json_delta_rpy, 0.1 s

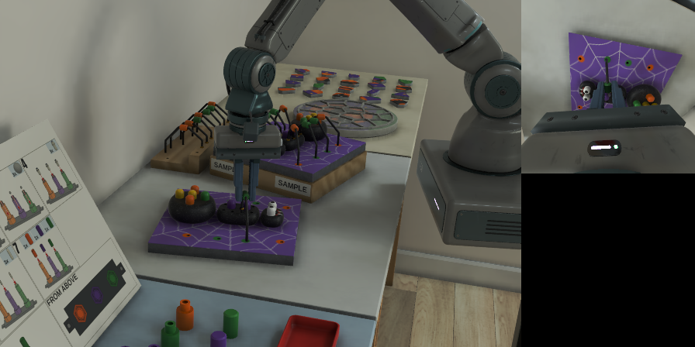R 529 216 897, -1 0 -100, 98 20 -1, 12. Base. Camera 465 1450 1419, 3 -93 -36, -100 -5 5

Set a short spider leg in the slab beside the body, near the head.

{"arm": {"position": {"x": -0.2, "y": -0.5, "z": -1.8}, "grip": 0.00}}
